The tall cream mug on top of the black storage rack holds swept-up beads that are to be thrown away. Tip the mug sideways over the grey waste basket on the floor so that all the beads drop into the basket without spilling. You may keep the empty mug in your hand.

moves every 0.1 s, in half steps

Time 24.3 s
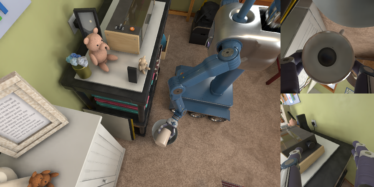C564 R504628533420533450450507586126t500425646i512574647m488574647e633603536 L546817314445541427583535457082t500551646i512452646m488452646e559716369

L496492500528500485500
L496494500528500485500
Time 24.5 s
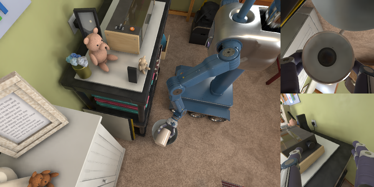C564 R504628533420533450450507586126t500425646i512574647m488574647e633603536 L545817315448552432585534461082t500551646i512452646m488452646e556710365

L495494502530498486500
L493492501533494488500
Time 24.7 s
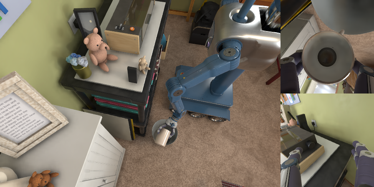C564 R504628533420533450450507586126t500425646i512574647m488574647e633603536 L545817315452562438588534465082t500551646i512452646m488452646e555703359

L493492501536492492500
L495494502536488496500
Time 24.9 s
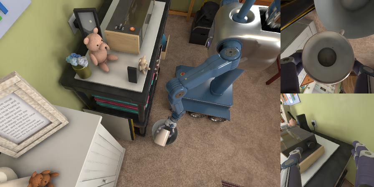C564 R504628533420533450450507586126t500425646i512574647m488574647e633603536 L544817316456572446590535473082t500551646i512452646m488452646e555696353

L496494500534482500500
L496494500529478504500
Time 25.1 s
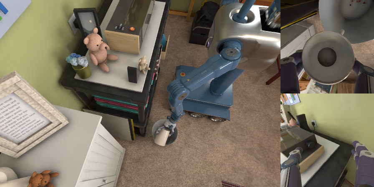C564 R504628533420533450450507586126t500425646i512574647m488574647e633603536 L543817316460578453591537484082t500551646i512452646m488452646e556691348

L498496499524474510500
L501496498520466517500
